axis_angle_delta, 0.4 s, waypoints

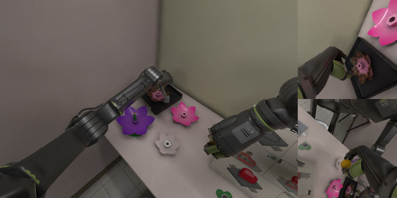R 305 -167 1020, 39 7 -92, -63 74 -21, 28, tips 15 26 124, 24 68 125, 6 69 125, -10 43 56, -22 41 51. L 672 12 872, 40 30 -87, -62 79 -1, 24, tips 15 -20 124, 15 -73 126, 6 -44 74, -10 -41 64, -21 -39 58. Base. Head 7 49. Camera 101 7 1418, 65 8 -75, 12 -99 0

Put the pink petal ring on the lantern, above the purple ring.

right position: 0.0 0.0 0.0; gripper: 1.3; thumb: 0.1 1.3 -0.3; index: -0.1 -0.7 -0.1; middle: 0.0 -0.5 -0.2; ring: 0.0 0.0 0.0; little: 0.1 -0.1 0.1
left position: -4.7 -5.3 0.7; rotation: 0.05 0.01 -1.00 11.2; gripper: 2.3; thumb: 0.0 0.1 0.0; index: 0.0 0.0 0.0; middle: 0.0 0.0 0.0; ring: 0.0 0.1 0.2; little: 0.0 0.0 0.1
base: 0.0 0.0 0.0
